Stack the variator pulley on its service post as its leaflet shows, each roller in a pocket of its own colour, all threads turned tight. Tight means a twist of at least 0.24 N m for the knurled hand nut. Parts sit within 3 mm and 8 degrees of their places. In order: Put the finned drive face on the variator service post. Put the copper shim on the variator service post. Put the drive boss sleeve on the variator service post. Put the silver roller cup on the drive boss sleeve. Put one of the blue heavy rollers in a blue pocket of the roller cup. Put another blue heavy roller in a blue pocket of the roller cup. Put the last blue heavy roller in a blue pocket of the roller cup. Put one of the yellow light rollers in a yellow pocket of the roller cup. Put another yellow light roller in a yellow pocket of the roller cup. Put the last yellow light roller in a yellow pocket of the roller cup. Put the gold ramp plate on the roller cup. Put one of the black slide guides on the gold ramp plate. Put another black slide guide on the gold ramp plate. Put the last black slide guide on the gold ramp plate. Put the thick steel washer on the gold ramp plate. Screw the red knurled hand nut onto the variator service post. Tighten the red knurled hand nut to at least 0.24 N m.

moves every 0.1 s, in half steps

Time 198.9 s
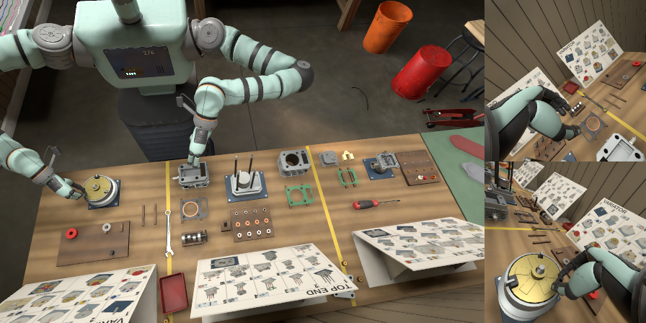C564 R370716324526595514561495421005t516526604i515549605m506538552e305623370 L471669339474597501503500600030t513482605i518439605m504440605e550639394

R497502502499498498500
hold
R498500501
R500502503
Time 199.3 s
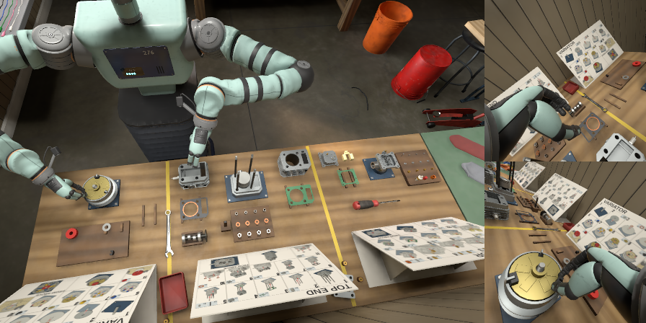C564 R369717324527595514561494421005t515526604i515549605m506538552e305625370 L471669339474597501503500600030t513482605i518439605m504440605e550639394

R501502502
hold
Rt500516495
R500498503
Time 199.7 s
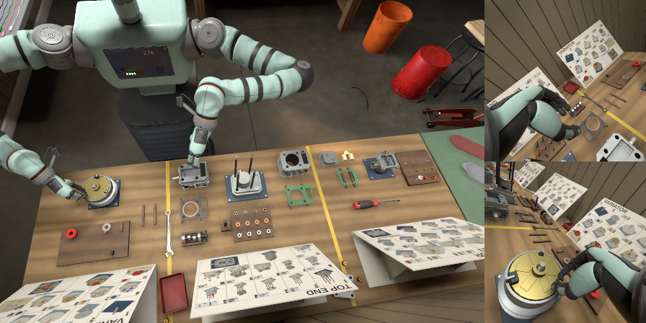C564 R370717324527595514561494421005t515526604i515549605m506538552e305625370 L471669339474597501503500600030t513482605i518439605m504440605e550639394

hold
Rt500513496i501487495
Rt500505499i500495499
Rt500499500i500501500
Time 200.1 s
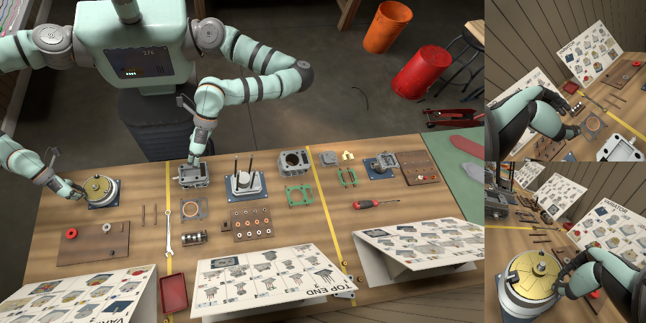C564 R369718324527595513561494421006t515525605i515550606m506538552e304626370 L471669339474597501503500600030t513482605i518439605m504440605e550639394

Ri500501500
Rt500498500i500501500
Rt500498500i500502500
Rt501496500i500504500
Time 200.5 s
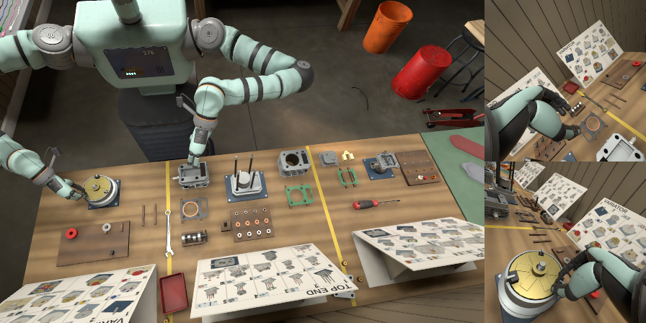C564 R369718324527595513561494421009t515523605i515552606m506538552e304626370 L471669339474597501503500600030t513482605i518439605m504440605e550639394

hold
Rt499499500i499504500m500499504
Rt498501500m500499505
Ri498502499m500500506
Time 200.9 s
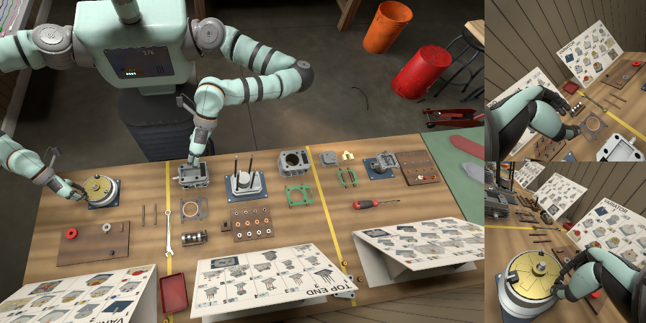C564 R369718324527595513561494421013t514521605i514556606m506537556e304626370 L471669339474597501503500600030t513482605i518439605m504440605e550639394

Rm500500505
Rm500500504
Rm500500502
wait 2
Rt500505500i500496500m500500502
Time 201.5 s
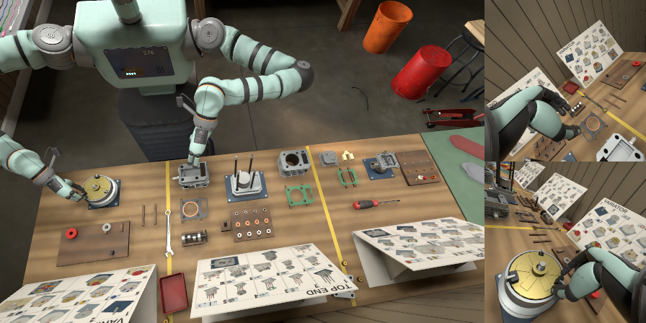C564 R369718324527595513561494421012t513522605i513557605m506537561e304626370 L471669339474597501503500600030t513482605i518439605m504440605e550639394

hold
Rt499505500
Ri500496500
Rt499499500
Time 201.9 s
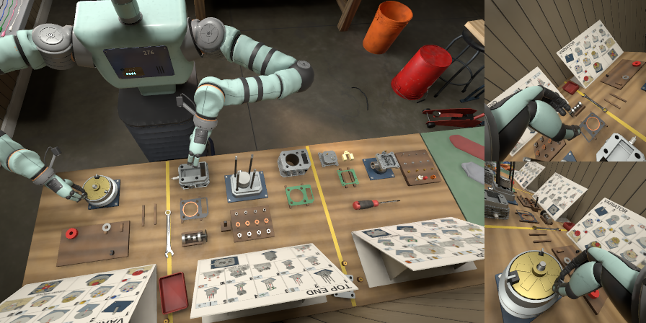C564 R369718324527595514561494421006t513526605i513553605m506537562e304626370 L471669339474597501503500600030t513482605i518439605m504440605e550639394

Ri500496500
Rt500507498i500496499m500500499
Rt501514496i501491497m500500497
Rt502519493i502487494
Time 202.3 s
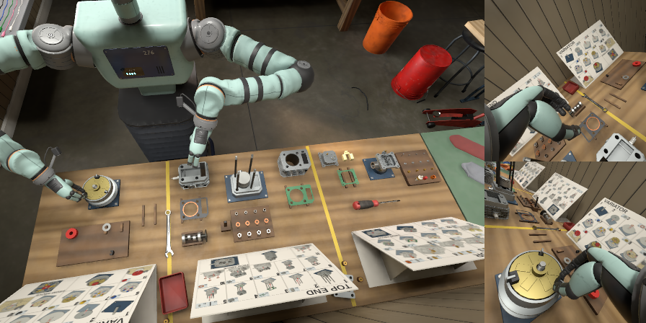C564 R369718324527595514561494421004t513527604i513551605m506537561e304626370 L471670339474597501503500600030t513482605i518439605m504440605e550639394

Rt502517494m500500497
R501496502t502517494i503486494m500500497
R501494502500500503500t501516495
R504492502496500508500m500500497
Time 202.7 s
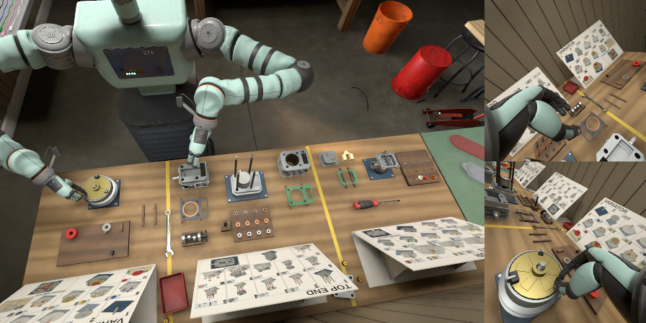C564 R369717324525596513561494421003t513528604i514551605m506537557e305625370 L471669339474597501503500600030t513482605i518439605m504440605e550639394

R508492504490500516500
R509492505488498520500
R505492503489498519500t503516494i501485495m500500498
R502494503493500513500
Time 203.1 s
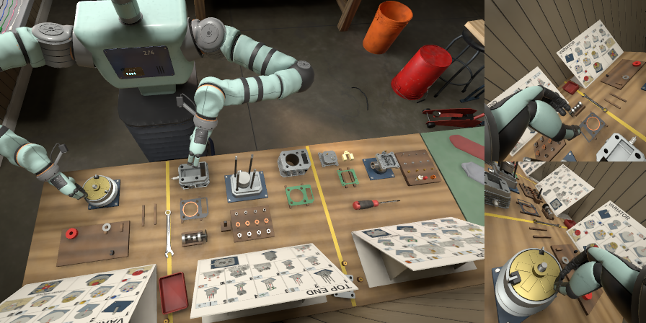C564 R370716324513599505562496422003t512528604i514551605m506537555e312616364 L471670339474597501503500600030t513482605i518439605m504440605e550639394

R500496503
R498498501498500501500m500501498
hold
R500496503
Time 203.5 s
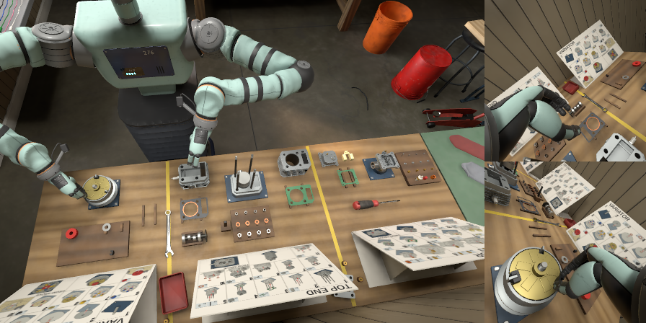C564 R370716325512599504562496422003t513529604i513552605m506538553e313615363 L471669339474597501503500600030t513482605i518439605m504440605e550639394

hold
hold
R500498503498498504500
R500500503497496505500
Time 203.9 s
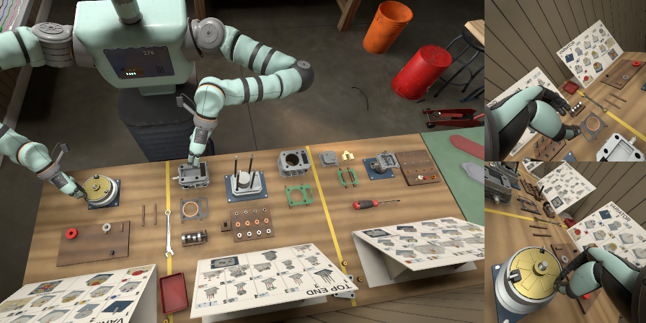C564 R370716325510599503563496423003t513529604i513552605m506538553e314614363 L471669339474597501503500600030t513482605i518439605m504440605e550639394

R498500501497496505500e502504499
R497500502498496504500
R498500501498498501500
R500498500
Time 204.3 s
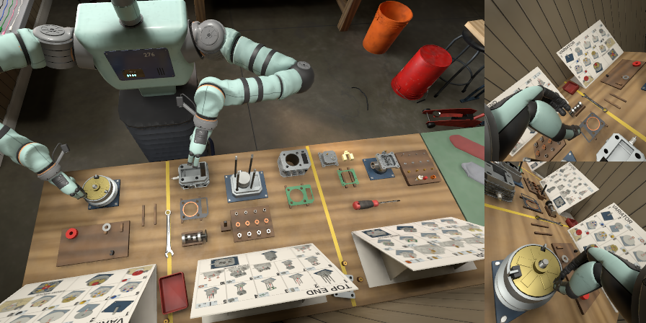C564 R370717324508600502565496424003t513529604i513552605m506538553e314615363 L471669339474597501503500600030t513482605i518439605m504440605e550640393

R500500503
R501502504e497510500
Re497510500
hold
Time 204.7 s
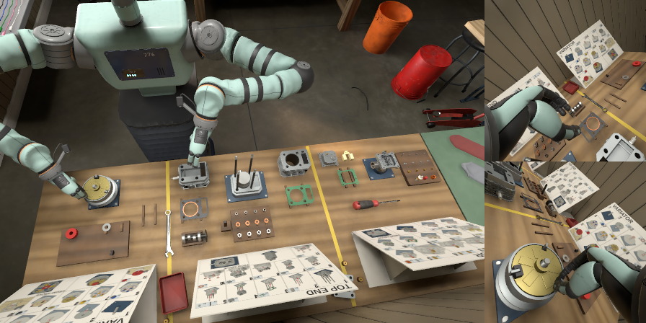C564 R370718325508600502565496424003t513529604i513552605m506538553e313616363 L471670339474597501503500600030t513482605i518439605m504440605e550640393

hold
hold
Rt501511497i502488496
Rt500504499i500496499
Rt500499500i500501500
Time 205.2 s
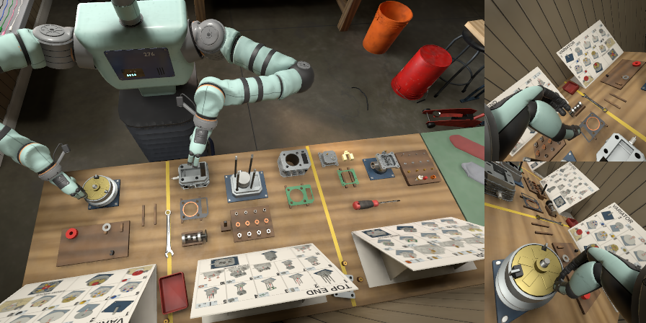C564 R370718325508600502565496424004t513528604i513552605m506538553e313616363 L471669339474597501503500600030t513482605i518439605m504440605e550640393

Rt500499500
Rt500498500i500502500
Rt500498500i500502500
Rt500497500i500503500
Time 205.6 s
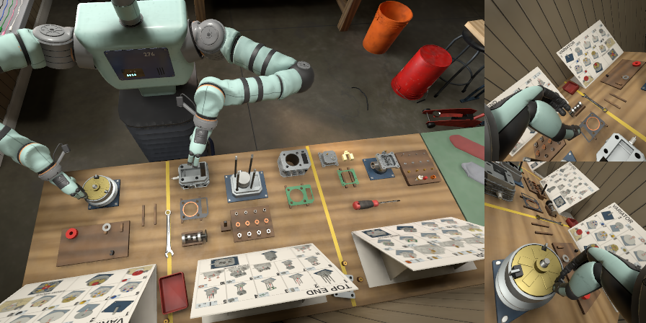C564 R370718325508600502565496424008t513526604i513555605m506538553e313616363 L471669339474597501503500600030t513482605i518439605m504440605e550639393

hold
Ri500501500
hold
Ri500499500
hold
Rt501499500
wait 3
R500490503t500497500i500501500m500499503
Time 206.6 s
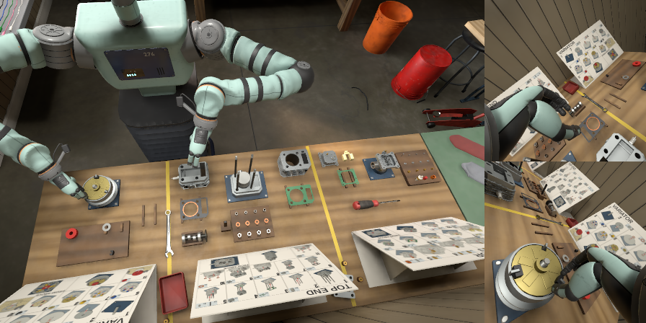C564 R370718325508600502565496424011t514523604i513556605m506538553e313616363 L471670339474597501503500600030t513482605i518439605m504440605e550640393

R502480499498502501500t500496500m500500505
R511474481498508501500t499498500i500502500m500500505e514486492
R524478463498516501500i500501500m500500503e527488476
R538492442498526501500m499500502e544502455
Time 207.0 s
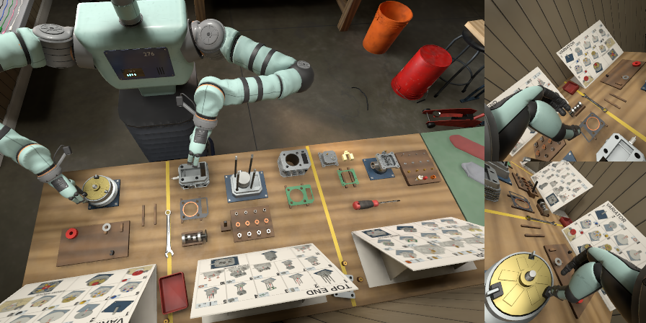C564 R373714318507600500558496418014t513521604i513558605m506538558e316613361 L471669339474597501503500600030t513482605i518439605m504440605e550639393

R546508426497534502500m499500502e552522443
R549520420497538502500e555540441
R550526422498538504500m500500502e561548444 Le500504500
R550526422498538504500e573544445
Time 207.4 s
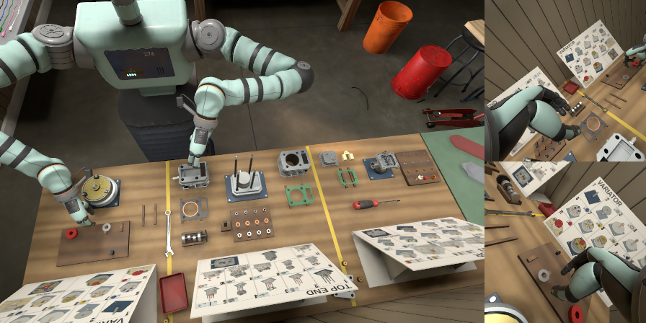C564 R384719300504600498533497406014t513521604i513558605m505537560e329620349 L471670339474597501503500600030t513482605i518439605m504440605e550640393

R549526420495538504500m500500502e584538449
R551526419495536504500e585548456
R549524423495536504500e587546465
R538520439497530502500m500499501
